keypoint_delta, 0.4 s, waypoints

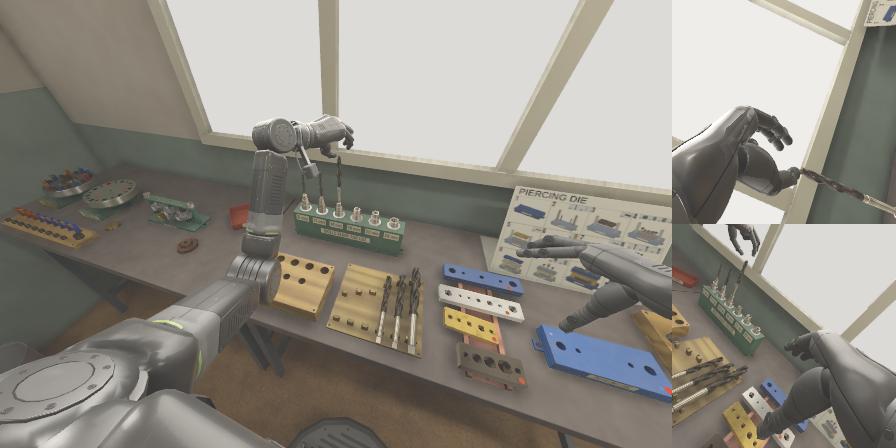R 337 312 206, -18 93 33, -13 -36 92, 96, tips 15 -12 123, 21 106 124, 4 106 125, -13 107 122, -28 104 102. L 11 257 621, 25 70 66, -80 54 -27, 30, tips 15 -25 124, 24 -69 126, 6 -69 126, -10 -40 66, -22 -39 59. Base. Head 21 41. Camera 626, 0 66 76, 100 0 0

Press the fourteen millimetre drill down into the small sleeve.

R500500500 L527478573528537417509540451t500500500i500500500m500500500r500500500l500500500 B500500500 E500500
